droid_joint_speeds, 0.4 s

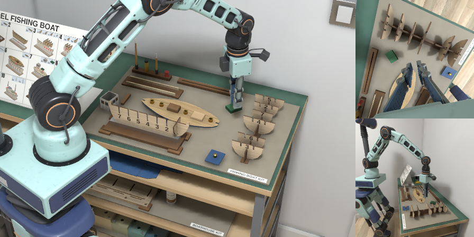R joints 25 43 10 86 -10 50 25, 579 -178 924, 4 -2 -100, -59 -81 0, 16. Torso joints 378. Camera -630 -931 2017, 60 49 -64, 64 -77 0

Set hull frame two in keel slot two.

[-0.12, 0.36, -0.20, -0.69, 0.11, 0.30, 0.51, 0.88, 0.000]
